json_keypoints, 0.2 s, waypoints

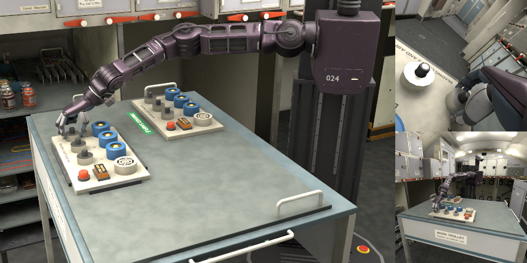R 320 -772 844, 7 -14 -99, 42 -90 15, 35, tips 7 16 104, 21 62 105, 5 65 106, -8 34 51, -17 33 47. Base. Camera 1551 -212 1438, -90 -14 -41, -16 99 0
{"arm": {"points": [311.7, -755.5, 962.7, 308.1, -747.2, 839.9, 331.1, -796.8, 848.4], "thumb": [7.0, 15.6, 103.9], "index": [21.4, 62.3, 105.4], "middle": [5.0, 64.7, 105.7], "ring": [-8.5, 33.8, 51.4], "little": [-17.4, 33.2, 46.5]}, "base": [0.0, 0.0, 0.000]}

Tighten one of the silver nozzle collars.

{"arm": {"points": [313.8, -754.3, 962.5, 313.6, -753.8, 840.8, 323.1, -792.0, 847.2], "thumb": [17.3, 32.4, 100.9], "index": [19.1, 55.1, 104.2], "middle": [4.4, 52.3, 102.4], "ring": [-8.5, 33.8, 50.0], "little": [-17.5, 33.1, 45.1]}, "base": [-0.1, 0.0, 0.000]}
